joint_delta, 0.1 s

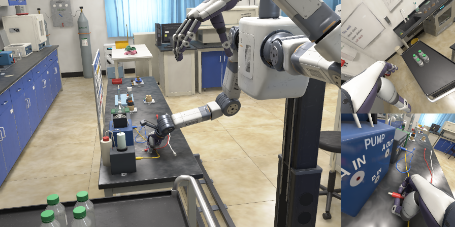R joints 1 20 -13 86 -22 -74 115, 489 -382 -4, 35 1 -94, 3 -100 0, 6, tips 17 32 106, 18 62 108, 6 43 74, -10 40 66, -22 39 60. L joints -4 90 53 115 95 -101 25, 382 434 604, 0 0 -100, -100 0 0, 96, tips 15 12 123, 21 -106 124, 4 -106 125, -13 -107 122, -28 -104 102. Torso joints 906. Base. Camera 555 1208 725, -11 -94 -32, -99 13 -3

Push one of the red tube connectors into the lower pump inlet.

R490513495509512523482496t500502500i501495500m500500500r500500500l501499500 L500501500500500501501500 B500500500
